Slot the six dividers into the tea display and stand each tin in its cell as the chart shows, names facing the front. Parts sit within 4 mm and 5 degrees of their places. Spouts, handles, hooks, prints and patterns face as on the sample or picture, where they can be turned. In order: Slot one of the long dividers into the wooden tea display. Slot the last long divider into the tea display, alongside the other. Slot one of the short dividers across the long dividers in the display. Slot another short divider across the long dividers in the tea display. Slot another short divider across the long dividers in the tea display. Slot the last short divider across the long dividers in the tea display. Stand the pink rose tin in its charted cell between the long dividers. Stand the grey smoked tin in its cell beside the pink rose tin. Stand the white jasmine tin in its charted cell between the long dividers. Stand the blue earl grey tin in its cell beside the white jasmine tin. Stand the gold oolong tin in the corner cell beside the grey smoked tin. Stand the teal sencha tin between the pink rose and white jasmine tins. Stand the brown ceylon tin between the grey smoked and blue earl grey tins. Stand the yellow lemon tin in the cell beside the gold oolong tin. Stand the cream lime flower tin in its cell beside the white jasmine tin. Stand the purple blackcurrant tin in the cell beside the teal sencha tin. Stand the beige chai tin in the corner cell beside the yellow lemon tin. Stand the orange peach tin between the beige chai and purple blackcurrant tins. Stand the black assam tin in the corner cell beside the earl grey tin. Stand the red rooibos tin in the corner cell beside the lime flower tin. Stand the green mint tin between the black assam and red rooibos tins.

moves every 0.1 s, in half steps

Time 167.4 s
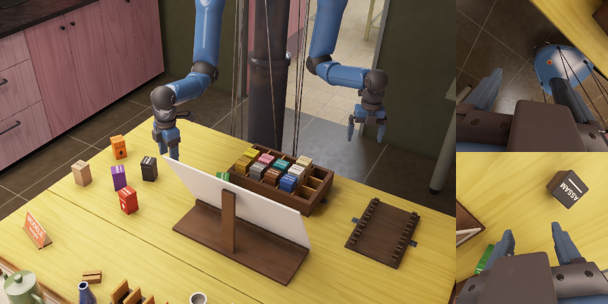C535 R447733571500600500445500583062e478690644 L620732596500600500400500508094e587691667

R391500486500522502500
R391500486500522500500
R393498486500522500500
R397498487500522502500
R406500489500520502500
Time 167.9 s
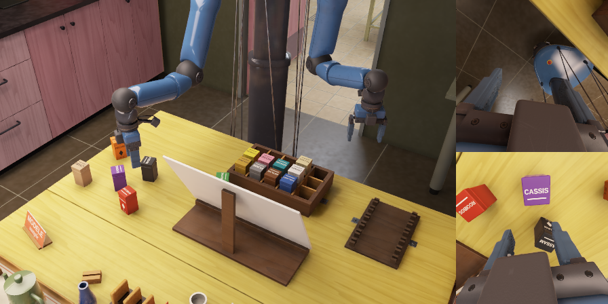C535 R418733568501600500463500593062e465685633 L620732596500600500400500508094e587691667

R420500491500516502500
R442506493500512502500
R462510495500510502500
R484508499
hold
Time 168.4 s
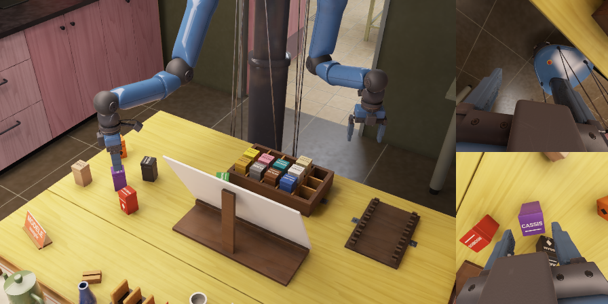C535 R406735567500600500472500596062e457681628 L620732596500600500400500508094e587691667

hold
R500498500
hold
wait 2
R498500500
hold
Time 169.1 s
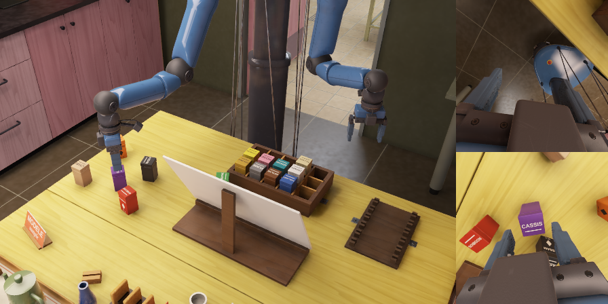C535 R406735567500600500472500596062e457681628 L620732596500600500400500508094e587691667

hold
hold
R502522500
R502544500500498498500
R500548500
R498540500
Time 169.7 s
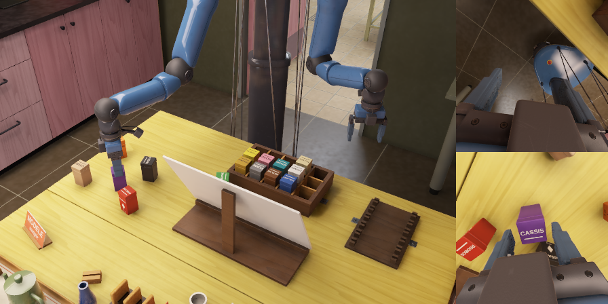C535 R406741567501600500471500596062e457681628 L620732596500600500400500508094e587691667

R500524500
hold
hold
R500498502500500500497
hold
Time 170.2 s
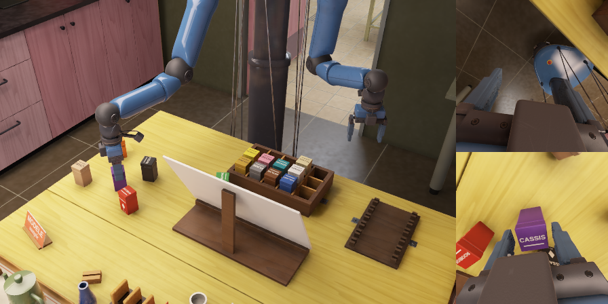C535 R406745567501600500471500596062e457681628 L620732596500600500400500508094e587691667

R500500500
R500500500500500500497
hold
R500498500500500500497
hold
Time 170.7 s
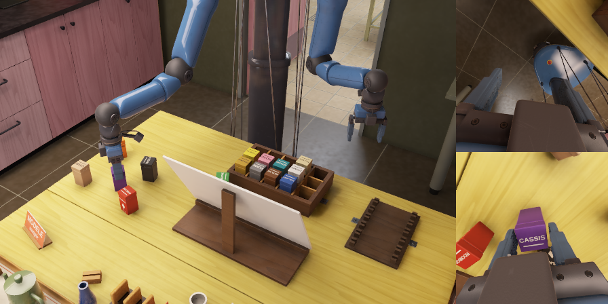C535 R406745567501600500471500596053e457681628 L620732596500600500400500508094e587691667

R500500500500500500497
hold
R500500500500500500497
hold
R500498500500500500497
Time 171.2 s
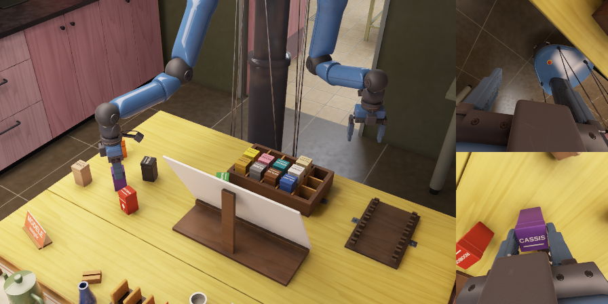C535 R406745567501600500471500596047e457680628 L620732596500600500400500508094e587691667

hold
R500500500500500500497
hold
hold
R500498500
R500486500
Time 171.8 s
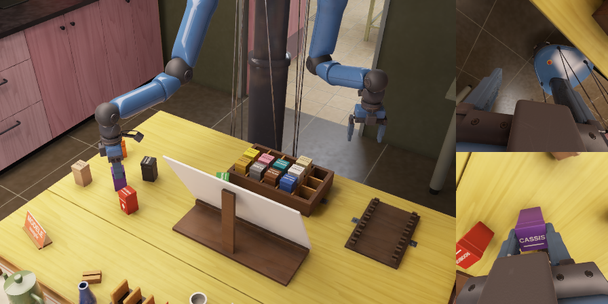C535 R406745567501600500471500596044e457680628 L620732596500600500400500508094e587691667

R500470500
R502454500
R504444501500498500500
R514436503500494500500
R529434505500492500500
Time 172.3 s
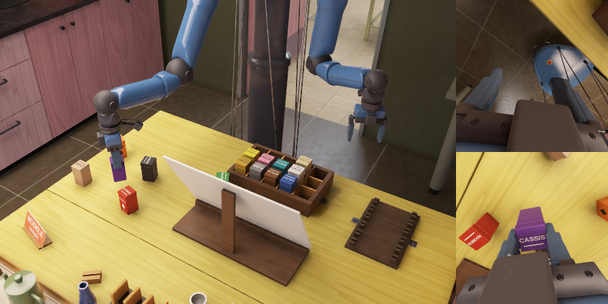C535 R407732567500600500469500595044e458681628 L620732596500600500400500508094e587691667

R557438509500490500500
R582446509500486500500
R599462514498486502500
R605476517493486505500
R606484520491486504500
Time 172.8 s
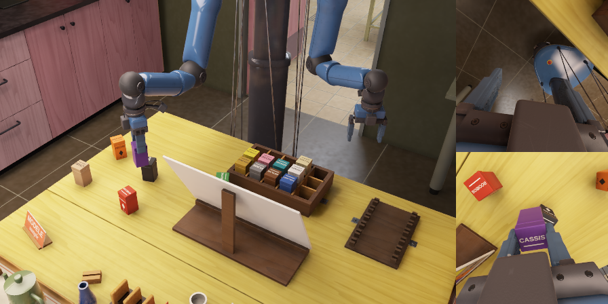C535 R429720570498600497458502591044e470687636 L620732596500600500400500508094e587691667

R609490518489486504500
R609496518491486502500
R611498516496486499500
R611500514496486497500
R611502514496486497500
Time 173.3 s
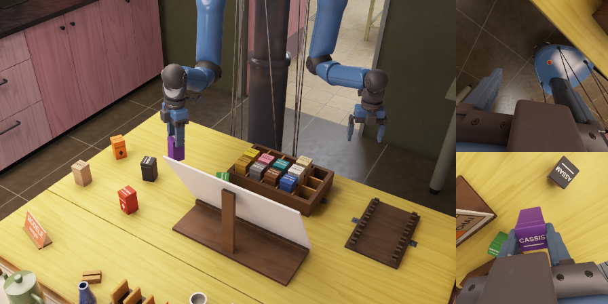C535 R459718574497599490446507584044e482691650 L620732596500600500400500508094e587691667

R611502514498486498500
R611500514499486496500
R611500514499486496500
R612500513501484496500
R612500513501484496500
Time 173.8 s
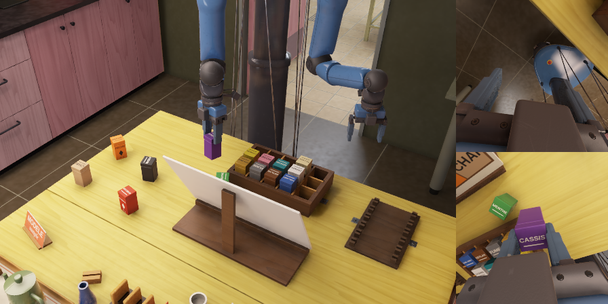C535 R489718578500599489435508575044e486692657 L620732596500600500400500508094e587691667

R612500513501486496500
R614502511501486496500
R614502511501484496500
R612500511503484496500
R612500511503486496500
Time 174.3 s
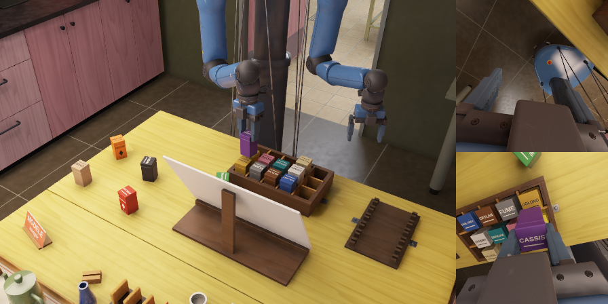C535 R520718581504599490425509566044e489692654 L620732596500600500400500508094e587691667

R612500511503486496500
R610500510502486498500
R598498508504488499500
R582500507504490499500
R560504503504492501500
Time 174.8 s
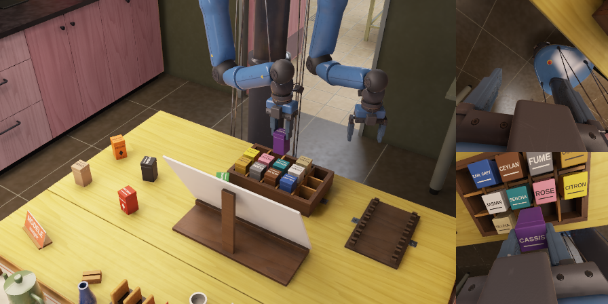C535 R547718583505600494418508557044e498690645 L620732596500600500400500508094e587691667

R540508501504494503500
R520504500
R506500499502500500500
R500500500
hold
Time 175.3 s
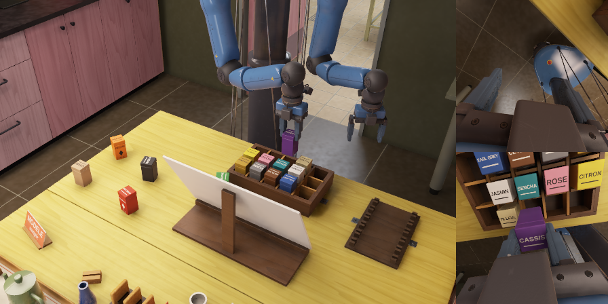C535 R552719583504600496417505555044e502689643 L620732596500600500400500508094e587691667

hold
R500498500
R500508498502500500500
R503528496507500505500
R503548496507500507500
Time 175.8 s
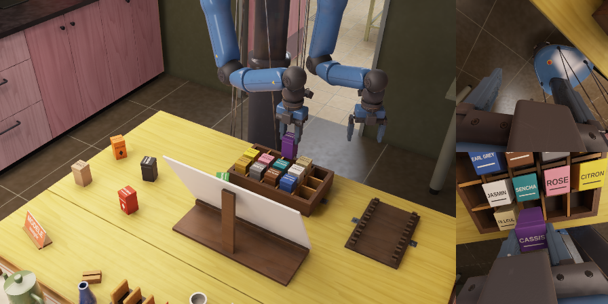C535 R552724583501600499416501555044e502688642 L620732596500600500400500508094e587691667

R500564498
R500568500
R500562502
R500548502
R500534500
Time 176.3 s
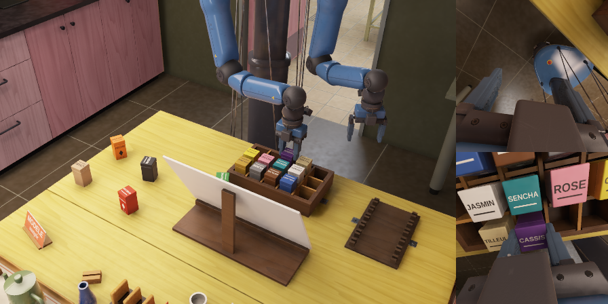C535 R552740582500600500416500555044e501689643 L620732596500600500400500508094e587691667

R500520500500500500503
R500510500
hold
R500502500
hold
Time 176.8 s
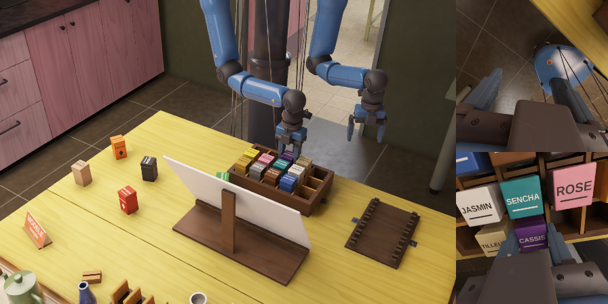C535 R552742582500600500416500555047e501689643 L620732596500600500400500508094e587691667

hold
hold
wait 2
R500488500
R500476500
R500466500
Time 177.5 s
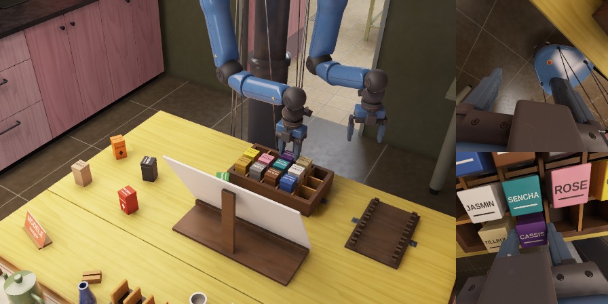C535 R552739582500600500416500555047e501689643 L620732596500600500400500508094e587691667

R494460501500500500515
R472466499
R444480496
R418490493
R401496494502498500500
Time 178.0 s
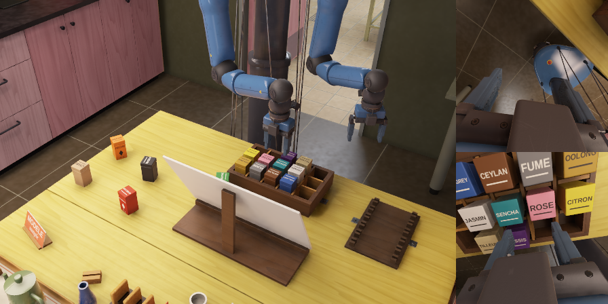C535 R539732582501600500416500555062e496690646 L620732596500600500400500508094e587691667

R395500495
R396502493
R396502493
R396500493
R396500493
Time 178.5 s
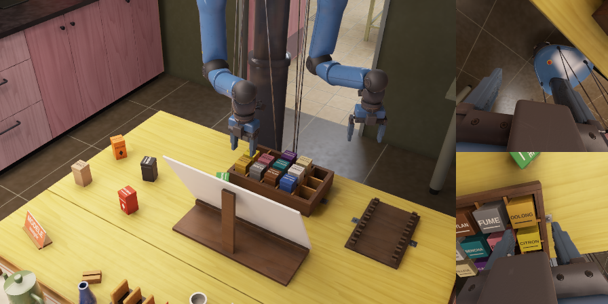C535 R510733580501600501416500554062e488692654 L620732596500600500400500508094e587691667

R394500493
R394500493
R394500493
R394500491
R394500491
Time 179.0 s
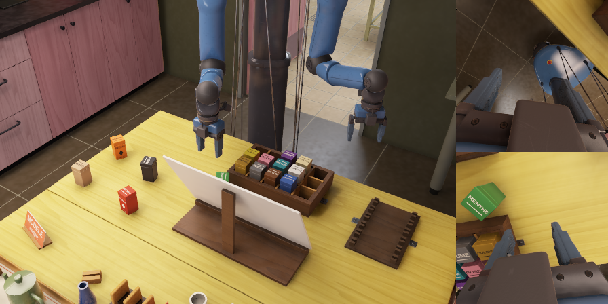C535 R481733579501600501416501554062e485692656 L620732596500600500400500508094e587691667

R394500493
R394500493
R394500491500498502500
R392500490
R392500490
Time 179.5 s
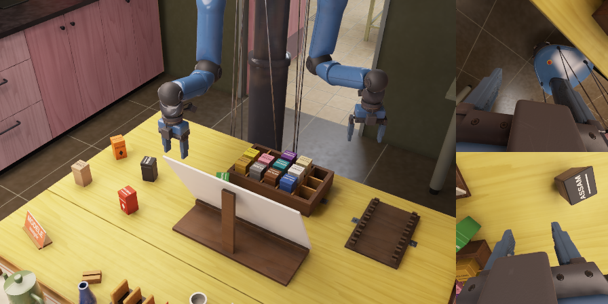C535 R452733578501600501415501553062e481691650 L620732596500600500400500508094e587691667

R394500491
R394500491
R392498492
R394498493
R394500491
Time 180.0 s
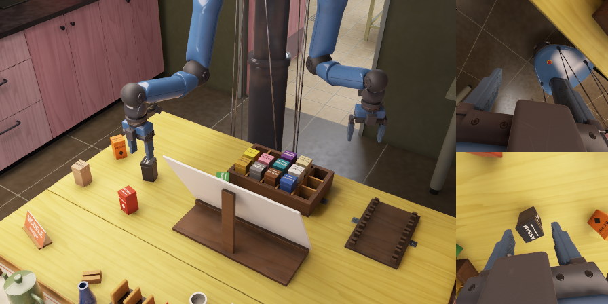C535 R423733576501600501415500553062e470688640 L620732596500600500400500508094e587691667

R394500491
R394498493
R394498493
R394498491
R398498491
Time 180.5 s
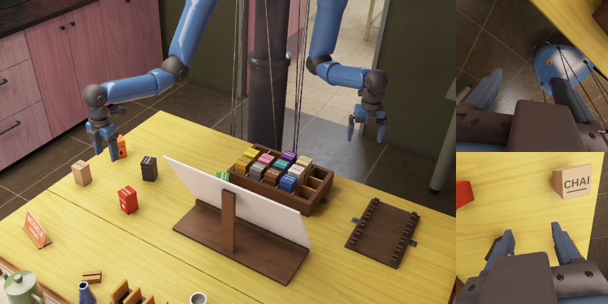C535 R394733574501600501415500553062e453680630 L620732596500600500400500508094e587691667

R401498494
R412498494500498502500
R424500494
R446506496
R466510498
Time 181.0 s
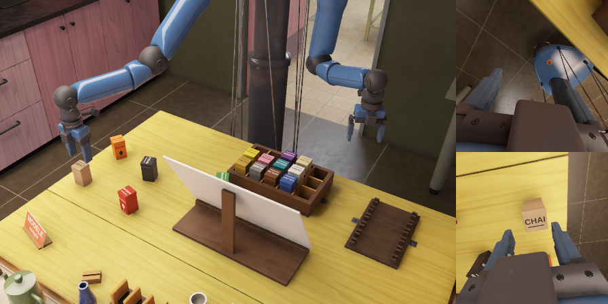C535 R374734574501600501415500553062e436667623 L620732596500600500400500508094e587691667

R484506499
hold
hold
hold
hold
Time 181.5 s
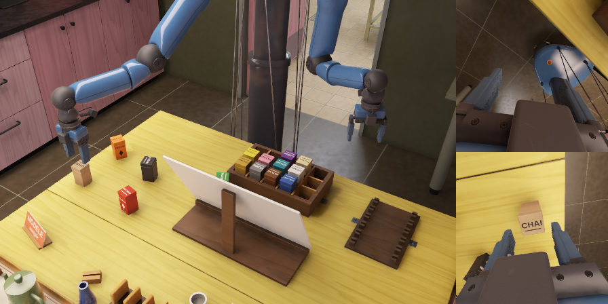C535 R372734573500600501415500553062e435665622 L620732596500600500400500508094e587691667

R500524498
R500546498
R500548498
R498538498
R500522500
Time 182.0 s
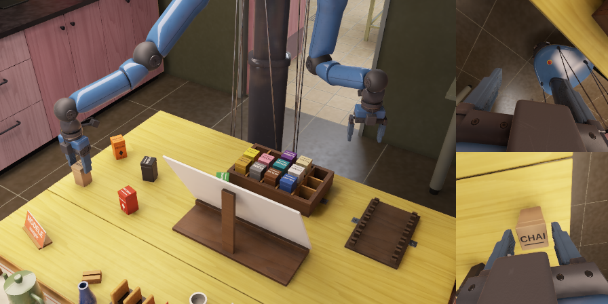C535 R372745573500600501415500553062e432662620 L620732596500600500400500508094e587691667

hold
hold
R500498500498500500460
R500500500498500500460
R500500500500500500460
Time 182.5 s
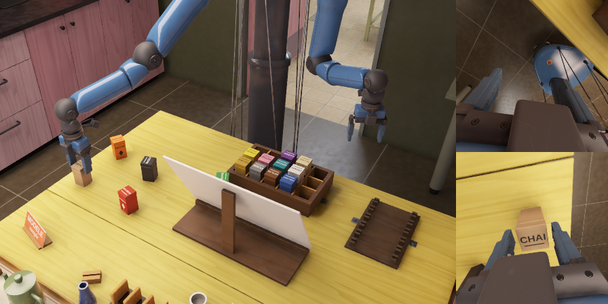C535 R373745573500600500415500553055e432662620 L620732596500600500400500508094e587691667

hold
R500500500500500500460
R500500500500500500490
R500496500500500500490
R500482500500500500490
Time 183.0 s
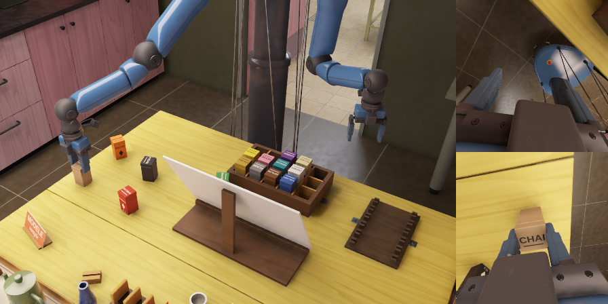C535 R373745573500600500415500553043e432662620 L620732596500600500400500508094e587691667

R504464501
R516446503
R531434506
R557432511
R581436515
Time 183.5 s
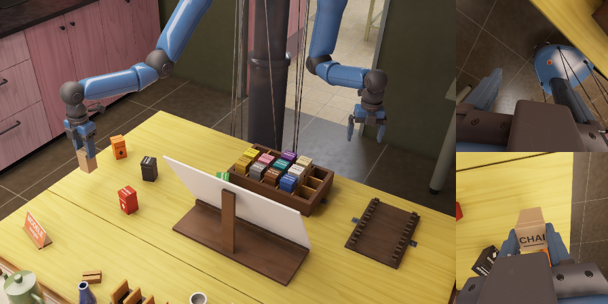C535 R382729574500600500415500553043e441672625 L620732596500600500400500508094e587691667

R594450517
R602462519
R606472520
R606480520500502500500
R606486522495502503500
